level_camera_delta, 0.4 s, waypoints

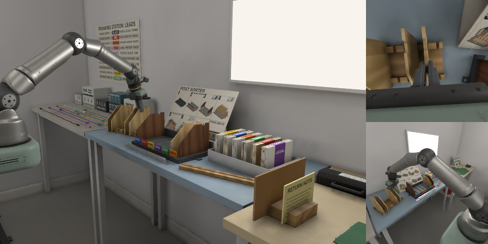R -236 299 1725, 18 95 24, 80 0 -60, 5. Base. Camera 1238, 0 21 98, 100 0 0

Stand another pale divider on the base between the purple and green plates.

R500483500500500500495 B500501500
